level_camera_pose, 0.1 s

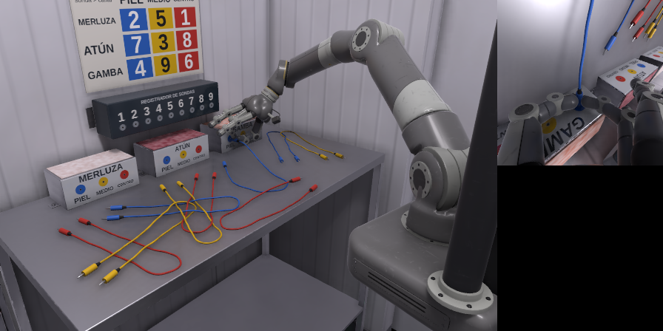R -55 427 1259, -64 75 -18, -56 -62 -55, 4, tips 0 -15 159, 30 97 176, 0 12 160, -30 95 176. Base. Camera 475, -1 39 92, 100 2 0
R486607565436575482444438445004t500500500i500500500m500500500r500500500 B500500500

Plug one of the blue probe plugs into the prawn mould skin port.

R486607565436575482444438445000t500517488i500499501m500476483
